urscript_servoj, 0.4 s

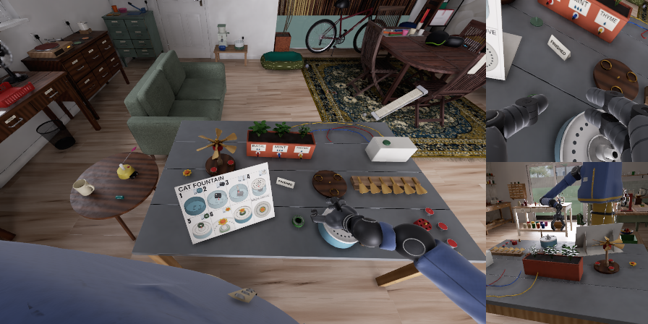R joints 37 49 -67 127 -36 -49 155, 633 -48 969, 53 43 -73, 77 -61 20, 50, tips 0 -37 177, 15 36 178, -15 36 178. Torso joints 900. Base. Camera 122 34 1713, 56 35 -75, 52 -86 -1
servoj([0.6485, 0.8467, -1.1688, 2.2201, -0.6340, -0.8579, 2.7015])
rq_move(171)
set_thumb([0.000, -0.037, 0.177])
set_index([0.015, 0.036, 0.178])
set_middle([-0.015, 0.036, 0.178])
set_torso([0.900])
set_base([0.000, 0.000, 0.0000])

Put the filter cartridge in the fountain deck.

servoj([0.5371, 0.7742, -1.2045, 2.1687, -0.3899, -0.8903, 2.5001])
rq_move(148)
set_thumb([0.000, -0.045, 0.177])
set_index([0.015, 0.043, 0.178])
set_middle([-0.015, 0.043, 0.178])
set_base([0.000, 0.000, -0.0002])
